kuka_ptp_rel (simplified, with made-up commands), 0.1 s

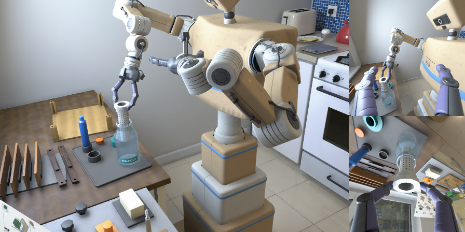R joints 117 26 -104 123 -64 -9 70, 422 -119 268, 44 23 -87, -46 89 1, 52, tips 0 -35 146, 0 33 146. L joints 64 45 -19 102 -74 55 159, 321 151 500, -28 -96 -7, -96 28 2, 126, tips 0 75 146, 0 -74 147. Torso joints 528. Base. Camera 759 990 773, -40 -80 -45, -88 47 -4

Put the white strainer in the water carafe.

R: PTP_REL {A1 -2.09, A2 -0.25, A3 -0.85, A4 -0.23, A5 0.69, A6 -2.40, A7 -0.65}
R: GRIP(37.1)
